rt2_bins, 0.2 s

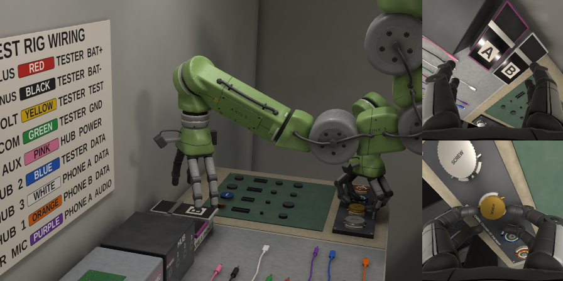R 225 -56 825, 0 0 -100, 99 -14 0, 43, tips 19 -30 131, 18 30 131, -18 25 129, -18 -25 129. L 434 357 932, 1 0 -100, 88 -48 1, 126, tips 18 74 147, 18 -74 147, -18 -74 147, -18 74 147. Base. Camera -363 1279 1412, 61 -74 -29, -77 -64 2

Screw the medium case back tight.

0 128 128 128 128 128 128 166 128 128 128 128 127 128 128 128 128 128 128 128 128 128 128 128 128 128 0 128 128 128 128 128 128 128 128 128 128 128 128 128 128 128
